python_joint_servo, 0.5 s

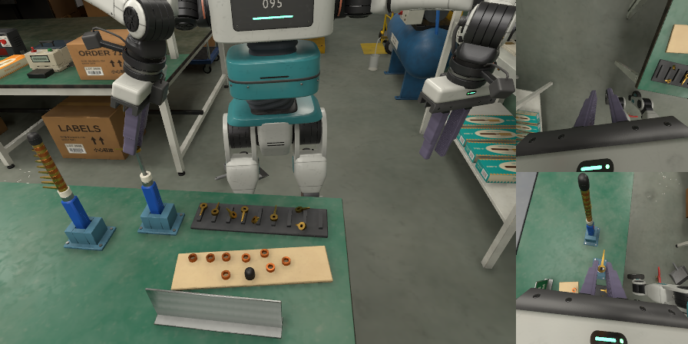R joints 123 37 -124 96 -77 96 148, 465 -307 239, -6 -40 -92, -99 14 0, 18. L joints 95 58 -92 95 -83 96 -131, 457 324 177, -10 -3 -99, 21 -98 0, 26. Torso joints 364. Base. Camera 1028 -31 590, -79 -3 -62, 1 100 -6
right.servo_j([2.153, 0.638, -2.165, 1.683, -1.348, 1.672, 2.582])
right.gripper.move(0.018)
left.servo_j([1.655, 1.011, -1.602, 1.652, -1.441, 1.674, -2.285])
left.gripper.move(0.026)
torso.move(0.364)
base.move(0.000, 0.000, 0.000)

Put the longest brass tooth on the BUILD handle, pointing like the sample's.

right.servo_j([2.052, 0.626, -2.223, 1.713, -1.422, 1.547, 2.639])
right.gripper.move(0.028)
